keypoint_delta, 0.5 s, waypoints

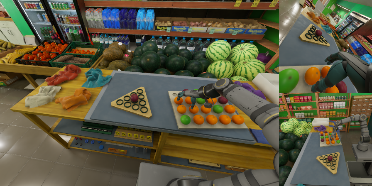R 263 471 411, -4 100 4, -70 -5 72, 73, tips 13 -4 105, 18 82 105, 3 82 105. Base. Camera 576, 0 69 73, 100 0 0

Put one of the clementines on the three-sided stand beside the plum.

R496555502490498511515501487t500508500i500489500m500491500 B500500500
